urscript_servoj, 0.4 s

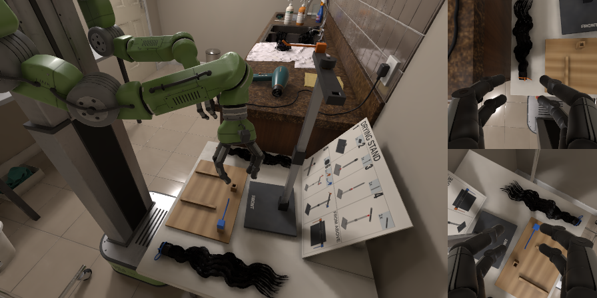R joints -26 -10 54 60 111 127 -55, 507 -103 237, 19 -35 -92, -86 -50 1, 53, tips 19 -35 146, 18 35 147, -18 35 147, -18 -35 146. L joints -3 -68 58 106 146 91 -116, 329 214 220, 35 9 -93, -1 -99 -10, 52, tips 19 34 147, 18 -34 146, -18 -34 146, -18 34 146. Torso joints 825. Base. Camera 574 -477 650, -21 73 -65, 96 28 0
servoj([-0.4488, -0.1663, 0.9360, 1.0432, 1.9360, 2.2169, -0.9617]) # right
rq_move(147) # right
set_thumb([0.019, -0.035, 0.146]) # right
set_index([0.018, 0.035, 0.147]) # right
set_middle([-0.018, 0.035, 0.147]) # right
set_ring([-0.018, -0.035, 0.146]) # right
servoj([-0.0449, -1.1800, 1.0171, 1.8494, 2.5557, 1.5918, -2.0167]) # left
rq_move(151) # left
set_thumb([0.019, 0.034, 0.147]) # left
set_index([0.018, -0.034, 0.146]) # left
set_middle([-0.018, -0.034, 0.146]) # left
set_ring([-0.018, 0.034, 0.146]) # left
set_torso([0.825])
set_base([0.000, 0.000, 0.0000])

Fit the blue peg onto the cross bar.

servoj([-0.3913, -0.1016, 0.7021, 1.0195, 2.0091, 2.0828, -0.5664]) # right
set_thumb([0.018, -0.034, 0.147]) # right
rq_move(150) # left
set_middle([-0.018, -0.034, 0.147]) # left
